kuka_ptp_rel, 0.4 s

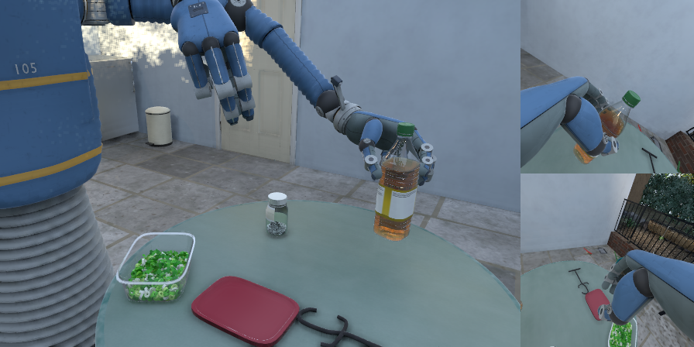R joints 130 -11 49 86 -81 -71 141, 724 84 1076, 22 12 -97, 62 -78 4, 45, tips 26 39 198, 42 110 199, 11 110 200, -18 64 106. L joints 91 38 41 57 84 -21 -76, 983 372 904, 42 -79 -45, -88 -48 1, 76, tips 26 -23 198, 41 -124 200, 11 -125 200, -19 -69 90. Torso joints 284. Camera 1162 -536 1233, -49 79 -36, 85 53 1

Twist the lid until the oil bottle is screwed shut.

R: GRIP(45.0)
L: PTP_REL {A1 -2.37, A2 -1.67, A3 -0.61, A4 -3.71, A5 -1.63, A6 -1.78, A7 2.96}
L: GRIP(61.3)
